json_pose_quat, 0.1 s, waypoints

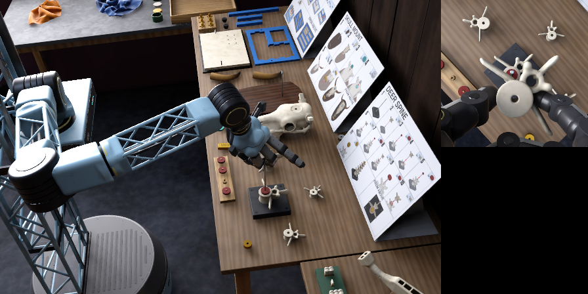R 695 -307 1089, 29 27 -92, 68 -73 0, 34, tips 0 -29 176, 30 125 157, 0 29 179, -30 -25 119. Base. Camera 535 -1292 2041, 4 74 -67, 99 -12 -8
{"arm": {"position": [0.695, -0.307, 1.089], "rotation": [0.072, -0.912, -0.358, -0.188], "gripper": 0.034, "thumb": [0.000, -0.029, 0.176], "index": [0.030, 0.125, 0.157], "middle": [0.000, 0.029, 0.179], "ring": [-0.030, -0.025, 0.119]}, "base": [0.000, 0.000, 0.000]}

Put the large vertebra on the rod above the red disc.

{"arm": {"position": [0.696, -0.305, 1.089], "rotation": [0.072, -0.914, -0.353, -0.188], "gripper": 0.019, "thumb": [0.000, -0.019, 0.174], "index": [0.030, 0.128, 0.154], "middle": [0.000, 0.016, 0.176], "ring": [-0.030, -0.025, 0.120]}}
